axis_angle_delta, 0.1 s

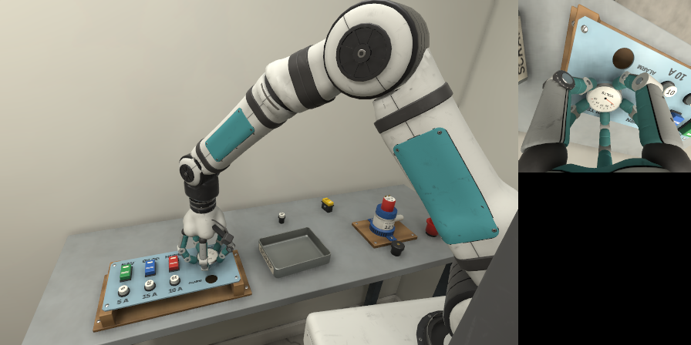R 434 383 64, 0 0 -100, 39 92 0, 50, tips 0 -33 145, 31 -10 146, 19 27 146, -19 27 146, -32 -11 146. Base. Camera -136 349 590, 88 -15 -46, -15 -99 2

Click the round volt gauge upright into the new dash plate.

position: -0.1 -0.1 -1.1; rotation: -0.25 0.95 0.18 0.2; gripper: 3.5; thumb: 0.0 3.5 -2.2; index: -4.6 1.5 -3.7; middle: -2.9 -3.9 -3.7; ring: 2.9 -4.0 -3.8; little: 4.6 1.6 -3.6
